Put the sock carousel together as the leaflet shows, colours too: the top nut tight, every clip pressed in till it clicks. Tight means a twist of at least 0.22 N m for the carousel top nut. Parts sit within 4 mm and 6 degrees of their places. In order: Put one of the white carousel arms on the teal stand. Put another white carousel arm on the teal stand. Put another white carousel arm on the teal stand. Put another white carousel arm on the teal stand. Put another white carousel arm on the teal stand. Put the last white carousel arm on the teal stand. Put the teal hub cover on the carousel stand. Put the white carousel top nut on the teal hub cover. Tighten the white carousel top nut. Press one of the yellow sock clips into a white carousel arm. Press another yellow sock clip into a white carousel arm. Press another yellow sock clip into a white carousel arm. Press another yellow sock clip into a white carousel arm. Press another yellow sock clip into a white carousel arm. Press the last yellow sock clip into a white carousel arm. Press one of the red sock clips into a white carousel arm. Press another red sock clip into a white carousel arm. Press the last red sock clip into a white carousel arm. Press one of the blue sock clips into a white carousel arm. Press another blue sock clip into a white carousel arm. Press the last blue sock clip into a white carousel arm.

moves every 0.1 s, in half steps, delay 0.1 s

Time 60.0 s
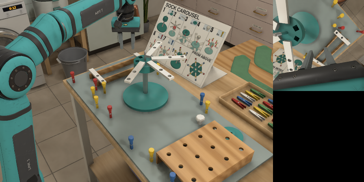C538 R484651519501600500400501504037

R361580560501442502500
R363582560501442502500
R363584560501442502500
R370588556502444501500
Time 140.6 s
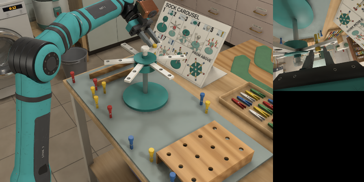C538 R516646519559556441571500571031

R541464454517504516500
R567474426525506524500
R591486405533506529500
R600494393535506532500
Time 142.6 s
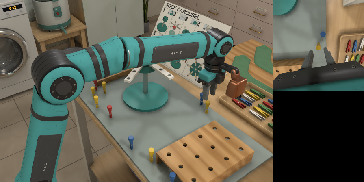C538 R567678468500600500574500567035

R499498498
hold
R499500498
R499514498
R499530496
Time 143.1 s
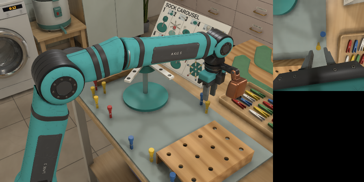C538 R567679468500600500574500567035

R499542498
R499546498
R498534499
hold
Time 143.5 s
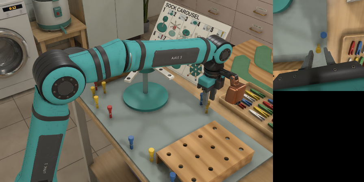C538 R567686468500600500574500567035

hold
hold
R499498498502500499465
hold
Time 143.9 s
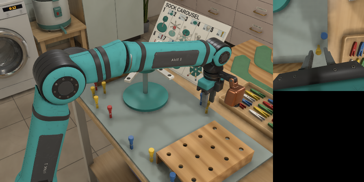C538 R567687468500600500574500567027

hold
hold
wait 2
R498482499
R494464502
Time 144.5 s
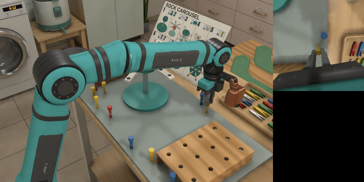C538 R567687468500600500574500567017

R480432512
R463406524
R444382540
R431368550498498499500
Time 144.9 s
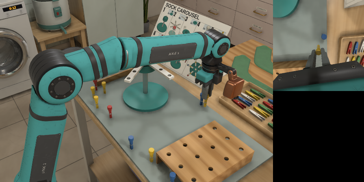C538 R564677470500600500574500567017

R422362556
R418362557
R414362558
R411366561
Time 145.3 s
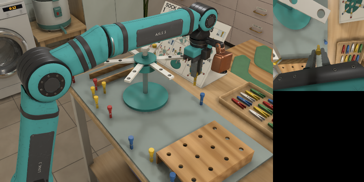C538 R552656479501600499574500568017

R409374570
R408386574
R415416577502500501500
R427448569
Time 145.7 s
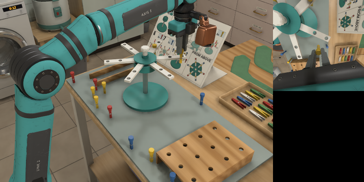C538 R538637490501600499574500568017

R449486551
R472512528
R489518511
hold
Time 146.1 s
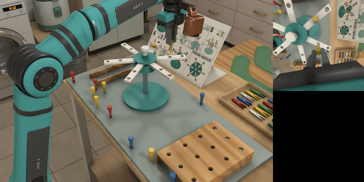C538 R531634498501600500574500568017

R496504499501500502500
hold
R497498497
hold
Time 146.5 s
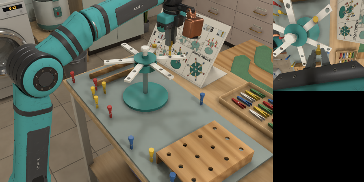C538 R530636499500600500574500567017

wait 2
R499506498
R499518498
R499532498
R499544498
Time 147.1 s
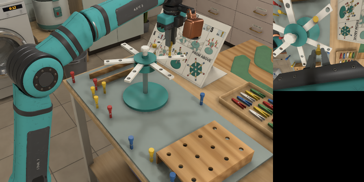C538 R530637499500600500574500568017

R499550498
R499550496
R499544496
R499534496
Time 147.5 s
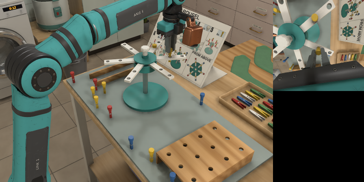C538 R530644499500600500574500568017

R499526498
R499518498
R498514499
R498514499
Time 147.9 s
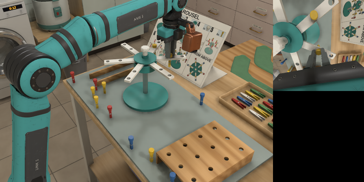C538 R530649498500600500574500567017

hold
hold
R499502498
R499492498
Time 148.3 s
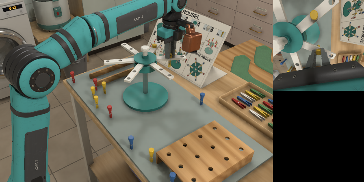C538 R530650498500600500574500567017

hold
R498492499
hold
hold
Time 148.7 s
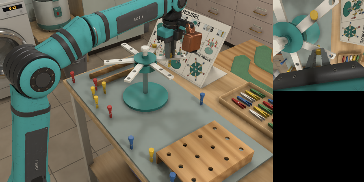C538 R530649498500600500574500568017

R497492497500500500514
hold
hold
R499496498
R499490498
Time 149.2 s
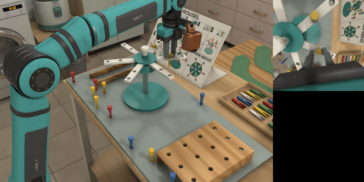C538 R530649498500600500574500568031

R499476498
R496462485
R488452464
R479456429500498500504
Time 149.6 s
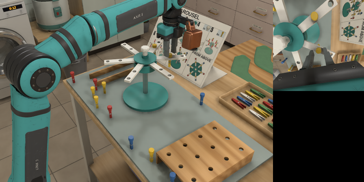C538 R530646498500600500574500568031

R466466389500496500500
R457482356500494500500
R452496337500492500500
R452512329500492500500
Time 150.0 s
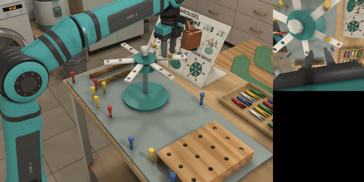C538 R526641484500600500572500569035

R452526329499492498500
R455542332499492498500
R457556333498492499500
R461568339498490501500
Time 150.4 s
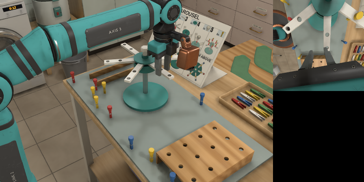C538 R519644458500600500569499572035

R462580343498490501500
R465588348500490500500
R466594350500492500500
R468598357498492499500
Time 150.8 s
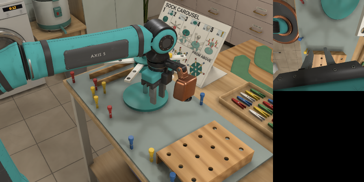C538 R514656433500600501566499576035

R471598369498492499500
R476592397
R484576432
R490554463498498501500
